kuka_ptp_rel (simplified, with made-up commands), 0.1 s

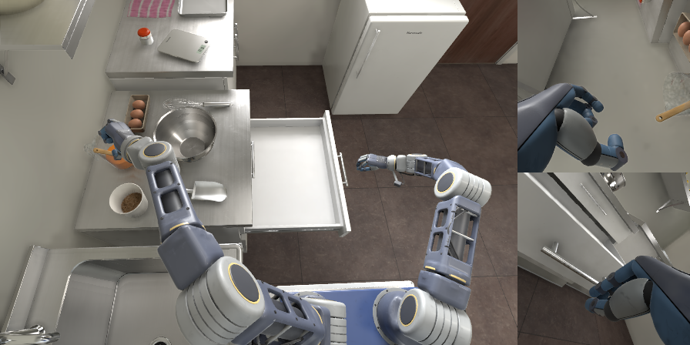R joints 28 77 7 68 64 66 -136, 774 -195 49, 11 42 -90, 37 82 43, 4, tips 13 28 105, 18 43 106, 4 47 106, -10 46 102. L joints 81 33 51 90 58 -29 -118, 646 657 494, 5 77 -63, -86 -29 -42, 25, tips 13 -13 91, 14 -65 92, 5 -36 62, -8 -34 55. Torso joints 302. Camera 264 295 1086, 43 -3 -90, -4 -100 2

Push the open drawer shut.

R: PTP_REL {A1 -0.83, A2 1.76, A3 -0.07, A4 -1.99, A5 -0.55, A6 -0.40, A7 -0.65}
R: GRIP(0.0)
R: SET_thumb({thumb_x 0.0, thumb_y 1.9, thumb_z 0.0})
R: SET_middle({middle_x 0.0, middle_y -1.5, middle_z 0.1})
L: PTP_REL {A1 0.00, A2 0.02, A3 0.01, A4 0.03, A5 -0.06, A6 -0.02, A7 0.05}
